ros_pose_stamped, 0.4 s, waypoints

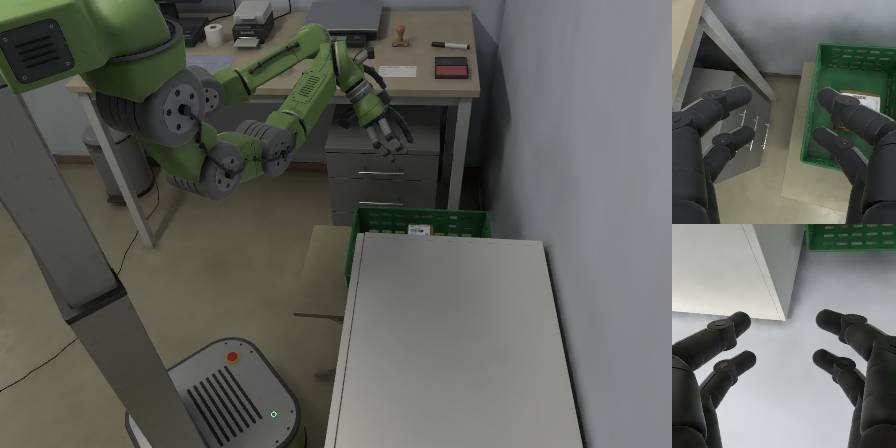R 623 -138 997, 25 -61 -75, 80 57 -20, 50, tips 18 -33 147, 18 33 147, -18 33 147, -18 -33 147. L 745 87 989, 61 -25 -75, -57 -80 -20, 50, tips 18 33 147, 18 -33 147, -18 -33 147, -18 33 147. Camera -95 -912 1746, 40 61 -68, 80 -60 -7
right_pose: {position: {x: 0.6234, y: -0.1376, z: 0.9969}, orientation: {x: 0.396, y: 0.848, z: -0.239, w: 0.259}}
right_gripper: {position: 0.0501}
right_thumb: {thumb_x: 0.0184, thumb_y: -0.0331, thumb_z: 0.1465}
right_index: {index_x: 0.0184, index_y: 0.0330, index_z: 0.1468}
right_middle: {middle_x: -0.0184, middle_y: 0.0326, middle_z: 0.1467}
right_ring: {ring_x: -0.0184, ring_y: -0.0329, ring_z: 0.1468}
left_pose: {position: {x: 0.7455, y: 0.0867, z: 0.9894}, orientation: {x: 0.880, y: -0.317, z: 0.352, w: 0.015}}
left_gripper: {position: 0.0497}
left_thumb: {thumb_x: 0.0184, thumb_y: 0.0327, thumb_z: 0.1469}
left_index: {index_x: 0.0184, index_y: -0.0330, index_z: 0.1468}
left_middle: {middle_x: -0.0184, middle_y: -0.0329, middle_z: 0.1468}
left_ring: {ring_x: -0.0184, ring_y: 0.0329, ring_z: 0.1468}

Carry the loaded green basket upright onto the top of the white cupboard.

right_pose: {position: {x: 0.6235, y: -0.1372, z: 0.8870}, orientation: {x: 0.396, y: 0.848, z: -0.239, w: 0.260}}
right_gripper: {position: 0.0503}
right_index: {index_x: 0.0184, index_y: 0.0333, index_z: 0.1470}
right_middle: {middle_x: -0.0184, middle_y: 0.0326, middle_z: 0.1470}
right_ring: {ring_x: -0.0184, ring_y: -0.0332, ring_z: 0.1470}
left_pose: {position: {x: 0.7454, y: 0.0866, z: 0.8794}, orientation: {x: 0.880, y: -0.317, z: 0.353, w: 0.015}}
left_gripper: {position: 0.0502}
left_thumb: {thumb_x: 0.0184, thumb_y: 0.0336, thumb_z: 0.1470}
left_index: {index_x: 0.0184, index_y: -0.0332, index_z: 0.1471}
left_middle: {middle_x: -0.0184, middle_y: -0.0332, middle_z: 0.1471}
left_ring: {ring_x: -0.0184, ring_y: 0.0332, ring_z: 0.1471}
